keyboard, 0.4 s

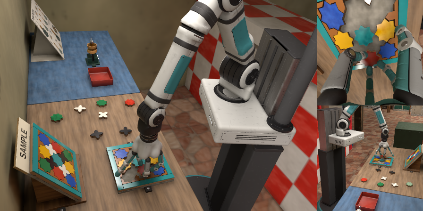R 29 756 658, 0 100 1, 67 1 -74, 34, tips 0 -23 146, 89 -29 145, 17 20 147, -17 20 147, -99 -32 141. Base. Camera 814, 6 58 81, 99 -10 0

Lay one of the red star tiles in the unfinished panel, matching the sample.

> a1 f5 x15 index 1 -1 0
